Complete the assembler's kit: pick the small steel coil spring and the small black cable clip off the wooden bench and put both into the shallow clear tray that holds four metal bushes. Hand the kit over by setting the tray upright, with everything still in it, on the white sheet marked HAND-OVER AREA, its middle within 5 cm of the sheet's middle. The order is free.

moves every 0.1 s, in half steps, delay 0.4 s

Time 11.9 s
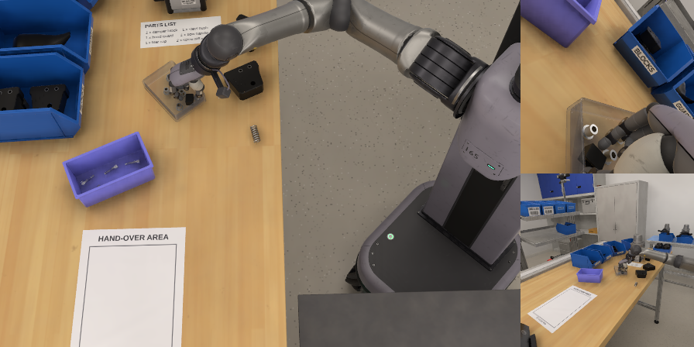C563 R448815457500600500400500504013t512521604i512557606m506537558r491534553e532793495

R606476433502476500500m500501501
R616492429500474500500m500501501e528526515
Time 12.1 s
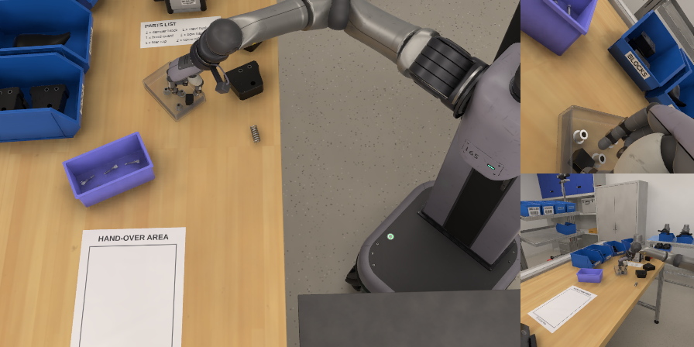C563 R448810457500600500400500504013t512521604i512557606m506536559r491534554e532792494

R618500427500474500500
R616504427500474498500
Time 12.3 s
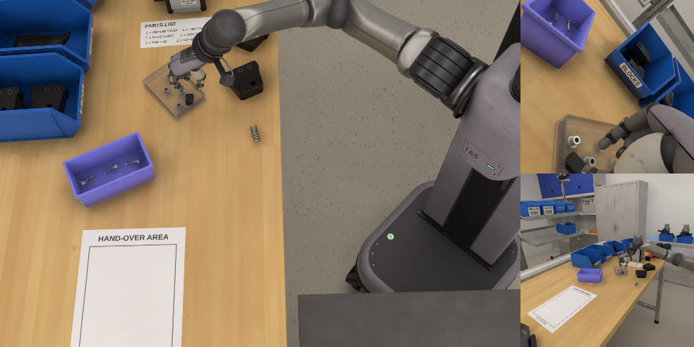C563 R453802454500600500400500499012t512522604i512557606m506536561r491534555e532792495

R600504437500476498500
R581504450500482498500
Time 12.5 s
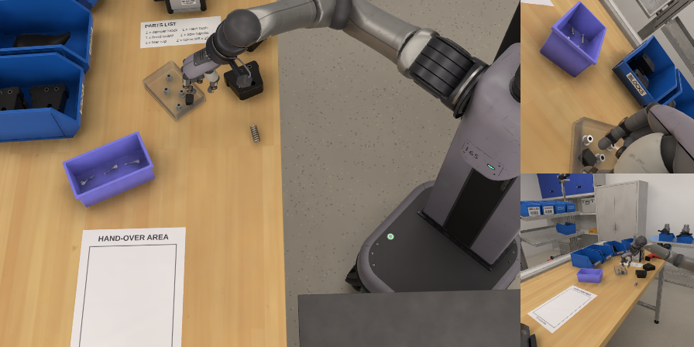C563 R462800448499600500400499492012t512522604i512557606m506536561r491534555e534794496

R551502469500488498500
hold
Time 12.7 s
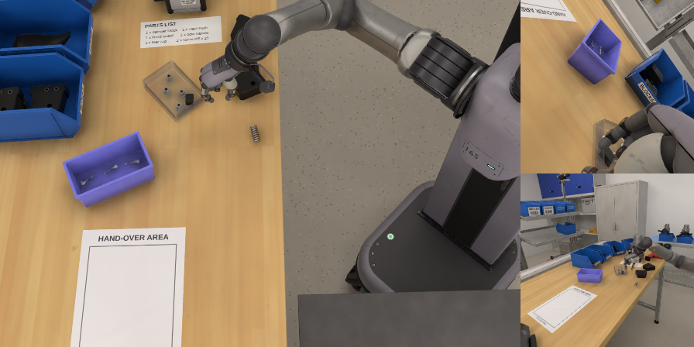C563 R472800442499600500401499485012t512522604i512557606m506536562r491534555e536796497

R510500492
hold
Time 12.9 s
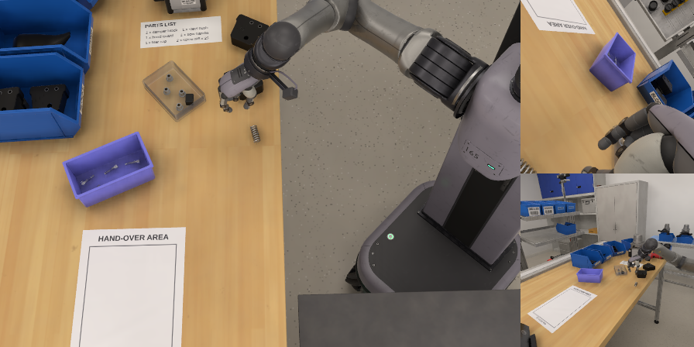C563 R480800437499600500402499478012t512522604i512557606m506536562r491534555e537797497

hold
hold
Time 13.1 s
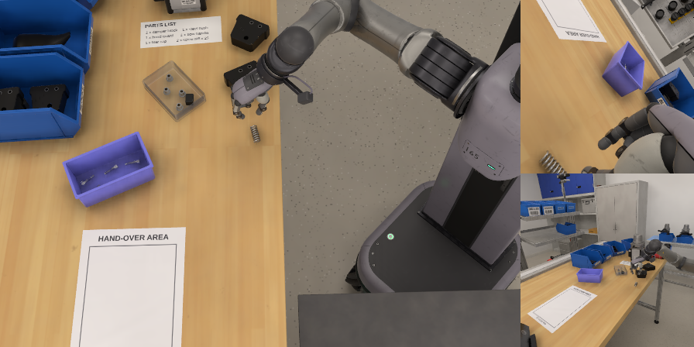C563 R484801435499600500403499475012t512522604i512557606m506536562r491534555e537797497

hold
hold
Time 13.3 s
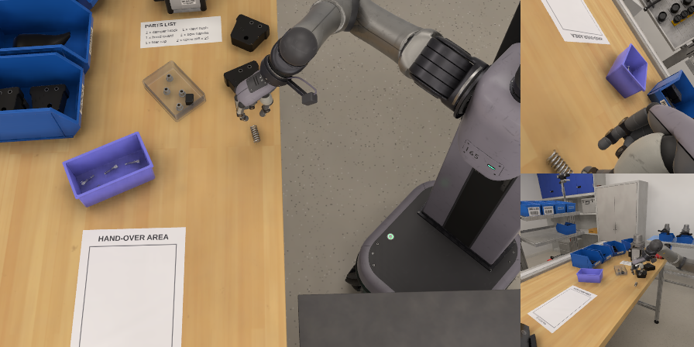C563 R485801435500600500403500474012t512522604i512557606m506536562r491534555e537797497

R500498498
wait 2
R500524498500502500500t500496500i500504499
R500548500500506500500
R500572500500508500500i500503500
R500580500500508500500
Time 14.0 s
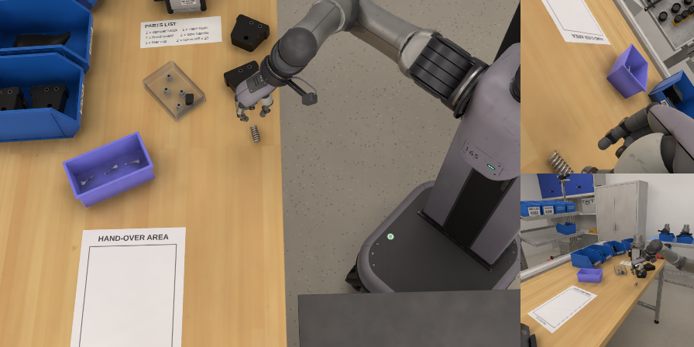C563 R485801434500600500403500474012t512522604i512557606m506536562r491534555e537797497

R500572500
R500556498
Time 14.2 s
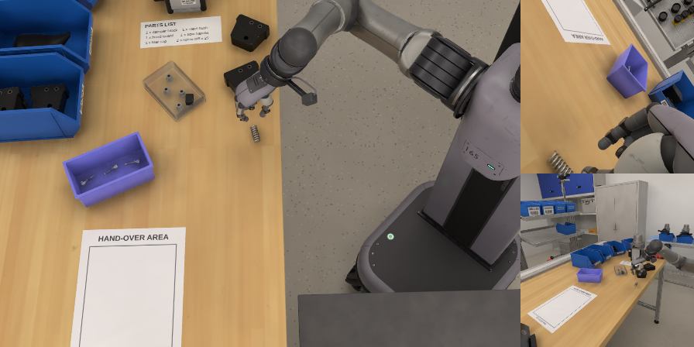C563 R485802434500600500403500475015t512520604i512559605m506536562r491534555e538798497

R500534498
hold
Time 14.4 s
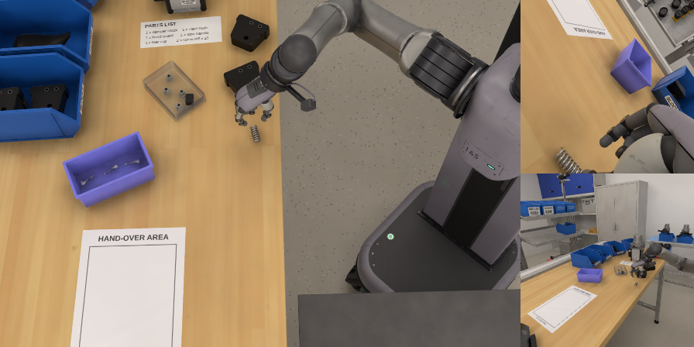C563 R485807435500600500403500477017t512519604i512561605m506537562r491534555e539800498

hold
hold
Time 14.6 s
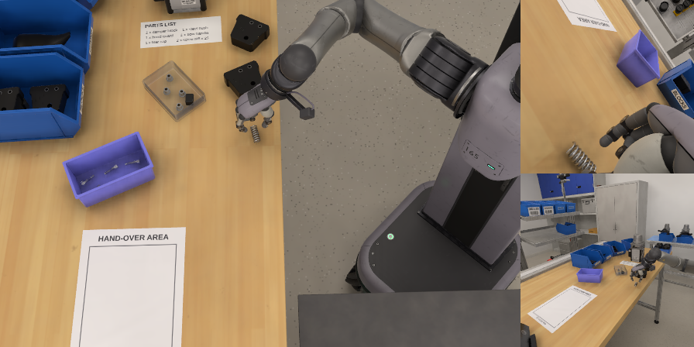C563 R484814435500600500402500479018t512518604i512561605m506537562r491534555e542802499

hold
Rt500508500i500491500
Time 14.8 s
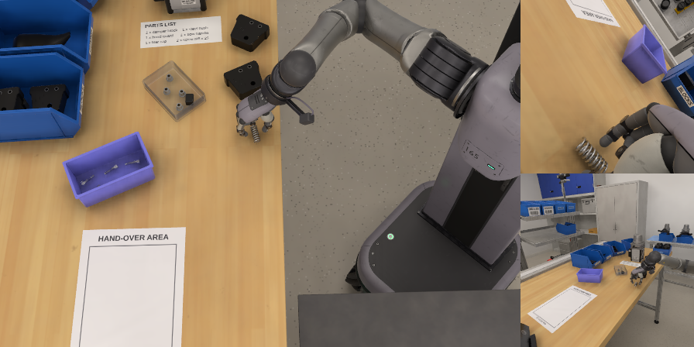C563 R484818435500600500402500479018t512518604i512561605m506537562r491534555e544803499

Rt501512500i501488500
Rt500511500i501488500
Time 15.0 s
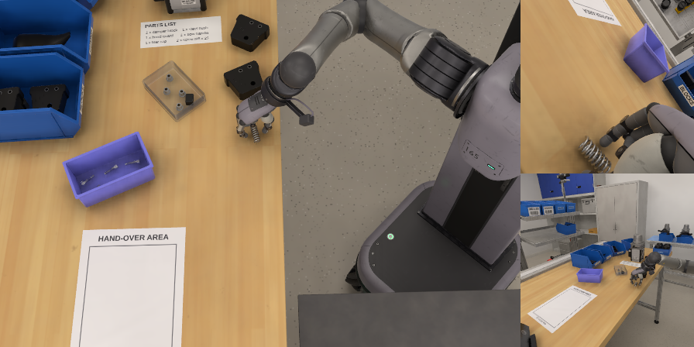C563 R484818435500600500402500479018t512518604i512561605m506537562r491534555e544803499

Rt501503500i501495499
Rt500506498i501492497m500500498r500500498
Rt501510496i502489495m500500497
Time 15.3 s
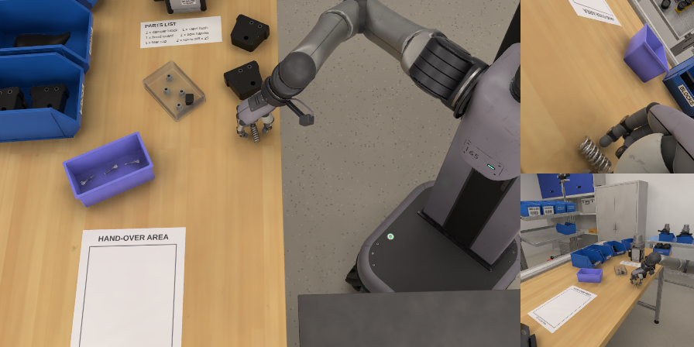C563 R484818435500600500402500479013t512521604i512557606m506537562r491534555e544803499

R502484498t501511496i501490496r500500497
R502460498t501512496m500500497e484496492
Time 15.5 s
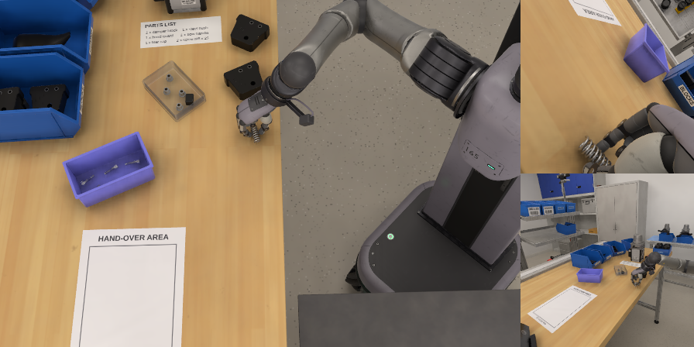C563 R484818435500600500402500479005t513527604i513552606m506537562r491534555e544803499

R494432504500502500500t501511497m500500497r500500498
R480412513500506500500r500500498
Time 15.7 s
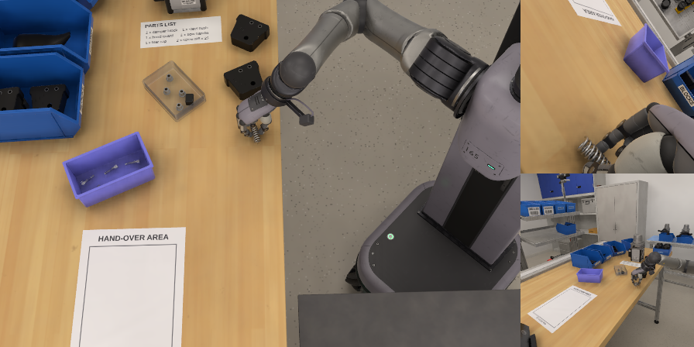C563 R484818435500600500402500479004t513527604i513550605m506537561r491534554e544803499

R459416529500512500500m500500497r500500498
R433436548500518500500
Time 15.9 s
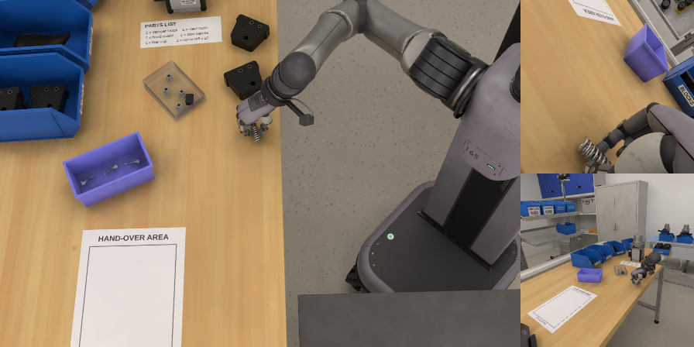C563 R484817435500600500402500479003t513527604i513550605m506537559r491534553e543802499

R412462564500524500500m500500498r500501498
R398482575502528500500m500500498r500501498
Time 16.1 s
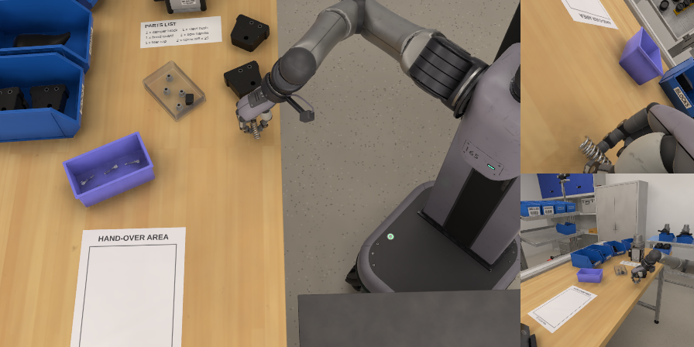C563 R484811435500600500402500479003t513528604i513550605m506537557r491534552e540801498

R392492579502530502500
R392498581502530502500
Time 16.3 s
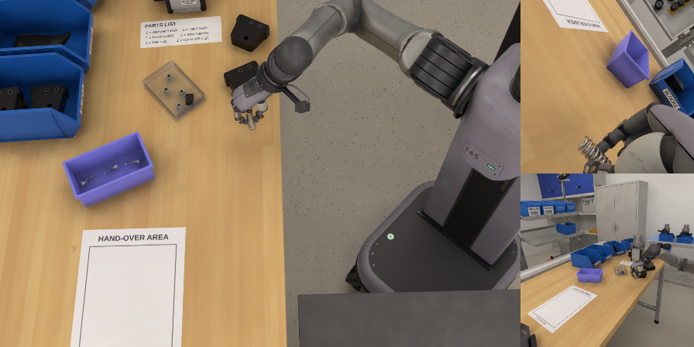C563 R481805437500600500402500482003t513528604i513550605m506537556r491534551e538799498

R392500581500530502500m500501499r500501498
R392500581500528502500
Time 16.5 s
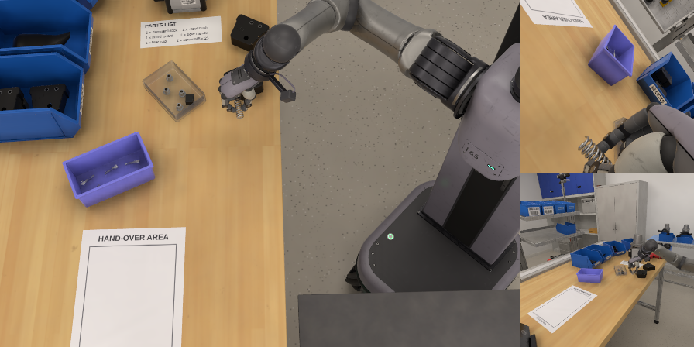C563 R475801442500600499401500488003t513528604i513550605m506537555r491534550e536796497

R402500573500526502500
R418500560502522502500
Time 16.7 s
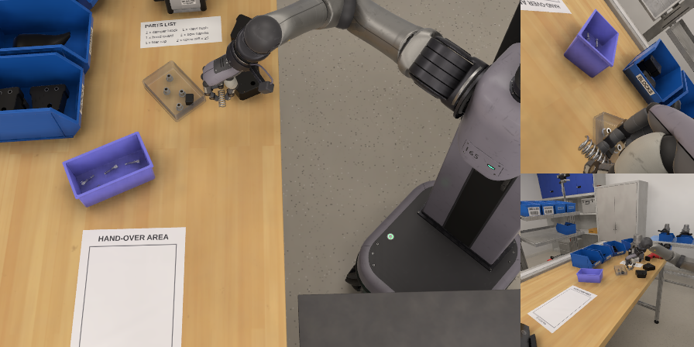C563 R463801450501600500400501498003t513528604i513550605m506537554r491535548e534793496

R443498542502516502500
R469498523
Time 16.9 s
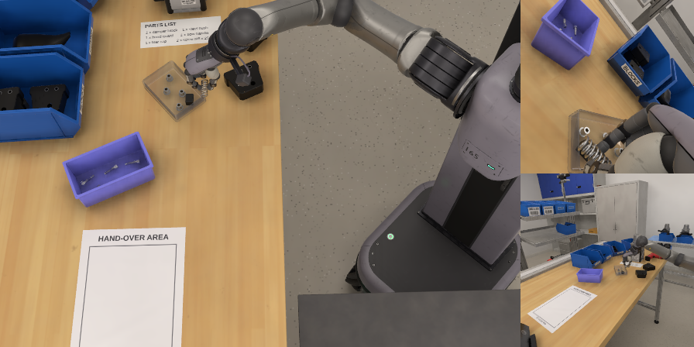C563 R454801457501600499400501507003t513528604i513550605m506537553r491536547e531789495

hold
hold
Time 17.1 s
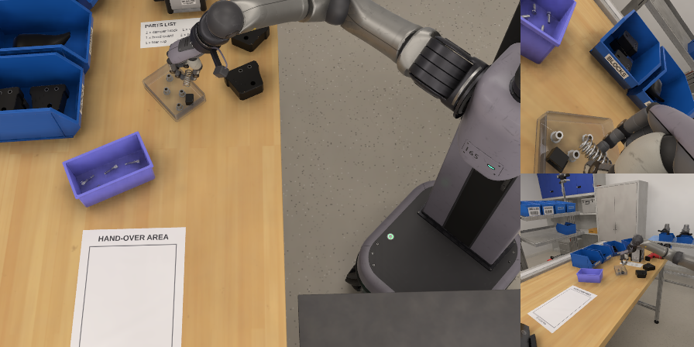C563 R446801463501600499401501514004t513528604i513550605m506538553r491536547e529786493

hold
hold
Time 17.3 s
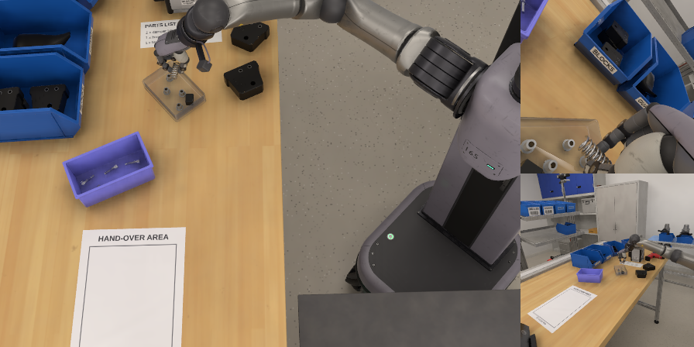C563 R441801466501600500402501518004t513528604i513550605m506538553r491536547e527784492

R504526498
R504550496
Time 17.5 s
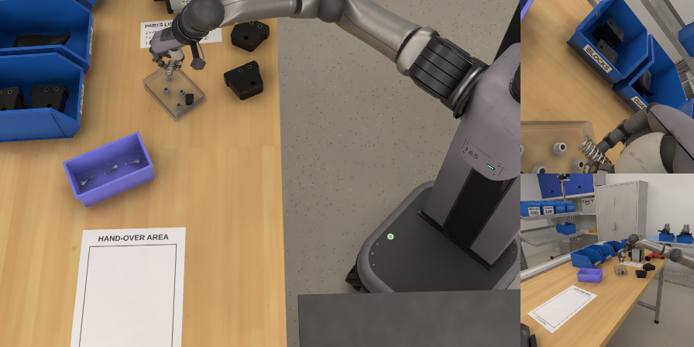C563 R440801467500600500402500519004t513528604i513550605m506538553r491536547e527783492

R506570496
R504570498
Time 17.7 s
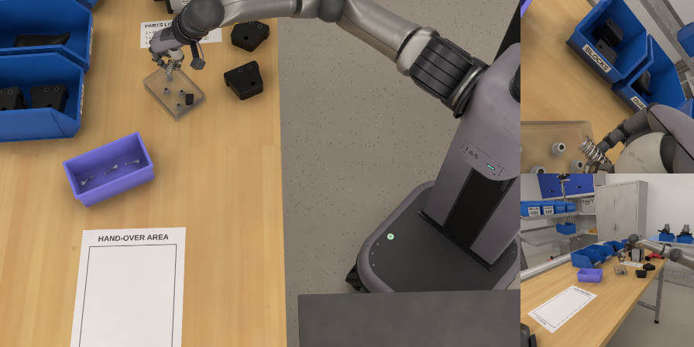C563 R440801467500600500402500519004t513528604i513550605m506538553r491536547e527783492

R504562498
R502548498
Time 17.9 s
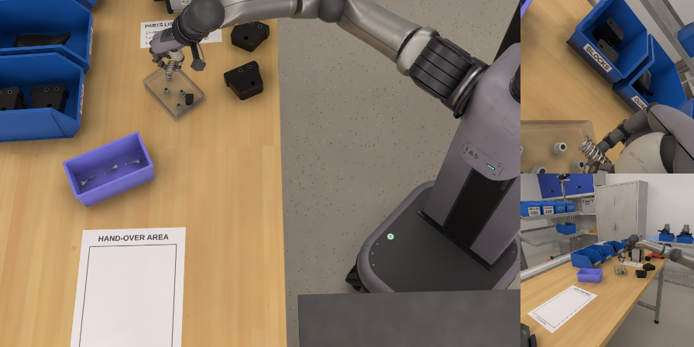C563 R440804467500600500402500519004t513528604i513550605m506538553r491536547e528785493

R502530498
hold
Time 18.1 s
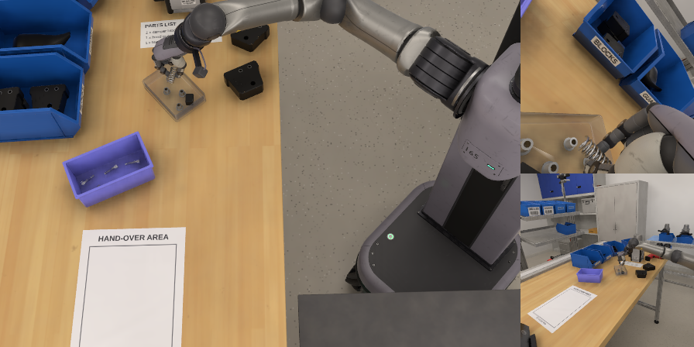C563 R440810467500600500402500519004t513528604i513550605m506538553r491536547e529787494

hold
hold
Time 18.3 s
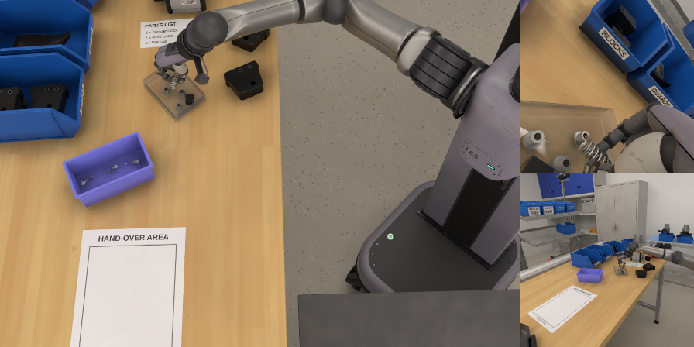C563 R440815467500600500402500519004t513528604i513550605m506538553r491536547e530788494

hold
Rt501506499i501495499
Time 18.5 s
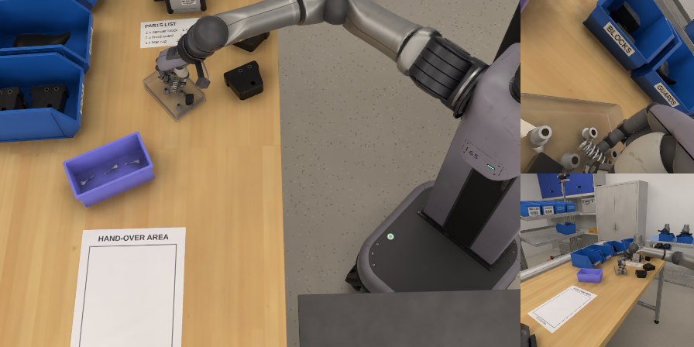C563 R440817467500600500402500519004t513528604i513550605m506538553r491536547e530788494

R502500498t499500500i500499500
Rt500498500i500501500
Rt500497500i500502500
Rt500497500i500504500
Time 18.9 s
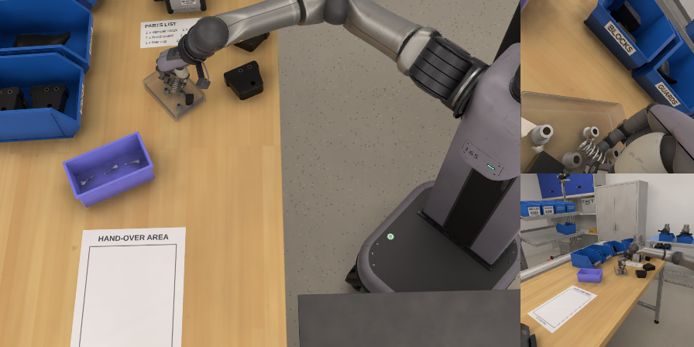C563 R440817467500600500402500519004t513528604i513550605m506538553r491536547e531788495

R502494498
R502470498t500497500m500499502r500499502
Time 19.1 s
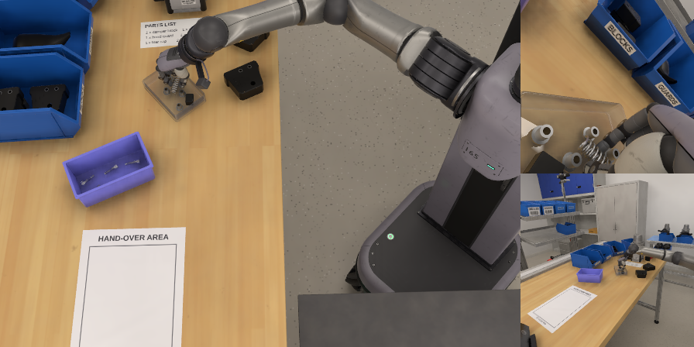C563 R440817467500600500402500519005t512527604i513551605m506538553r491536547e531788495

R502442498i499502500m500500505r500498505
R502422498498510502500r500498506
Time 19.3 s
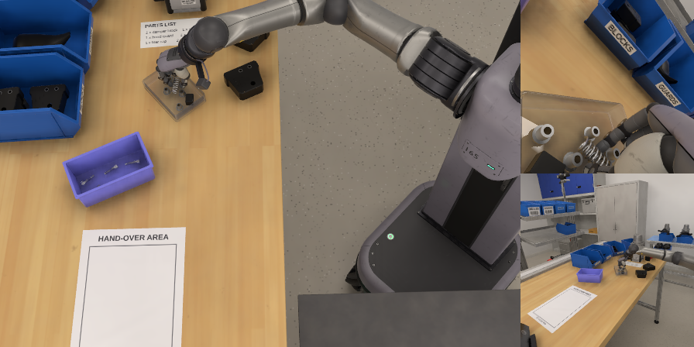C563 R440817467500600500402500519008t512525604i513553605m506538553r491536547e531788495

R502420498494520502500i500502500m499499503r500499505
R502442496490534504500m499500502r500500504
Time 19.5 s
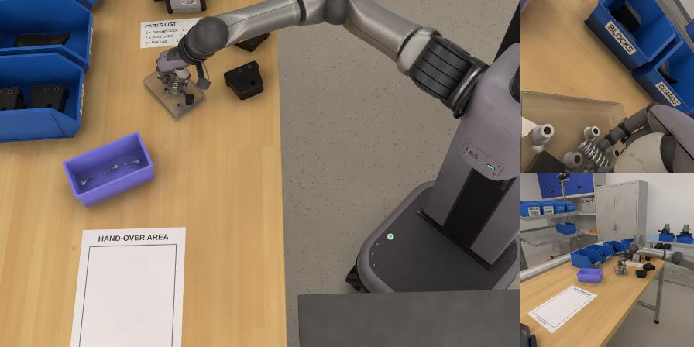C563 R440816467500600500402500519010t512523604i513555605m506538553r491536547e530788494

R504468496488542504500r500500503
R504488494488546506500m500500502
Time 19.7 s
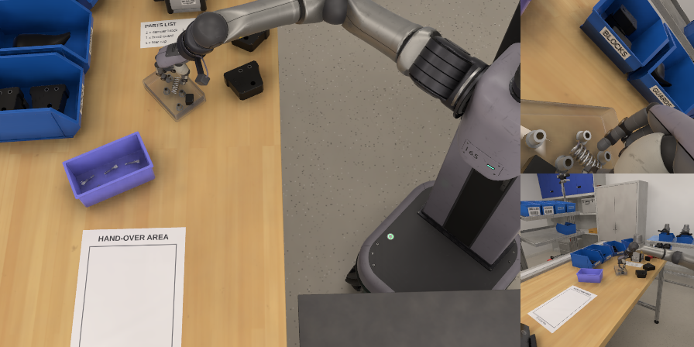C563 R440812467500600500402500519012t512522604i513556605m506537556r491534550e530788494

R504496494488548508500m500500502
R504498494488548508500
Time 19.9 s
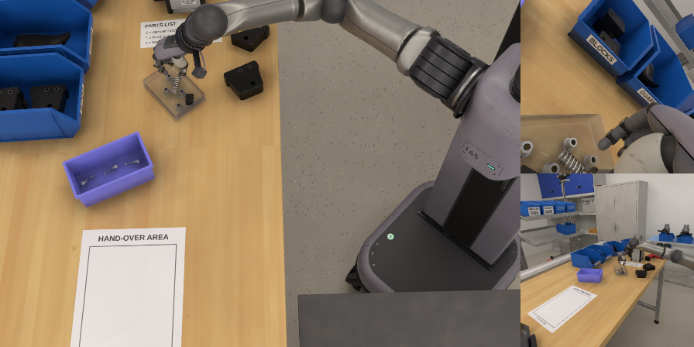C563 R440804466499600497404499528012t512522604i513557605m505537558r491534553e528785493

R504500494488548510500m500500502
R506500494490548510500m500500502
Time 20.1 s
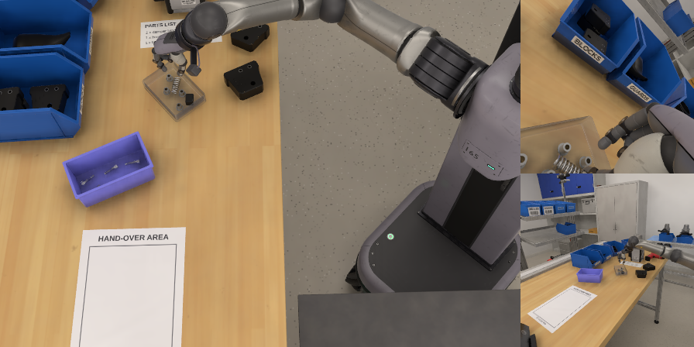C563 R441803466496600494409499541013t512522604i513557605m505537559r491534555e528784493

R506498494490546510500
R506498494492548512500
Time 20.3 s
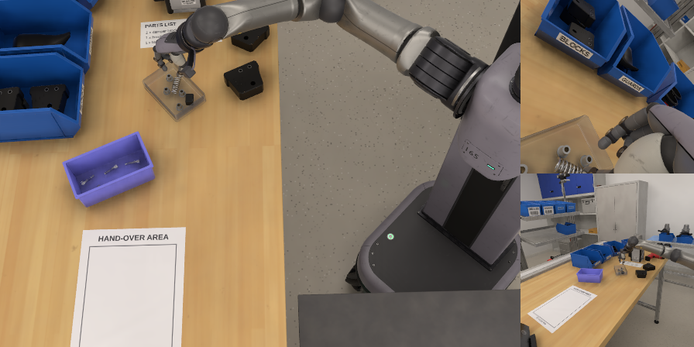C563 R441803465493599491415499553013t512522604i513558605m505537560r491534555e527784492

R506498494492548512500m500500501
R506500492492548512500
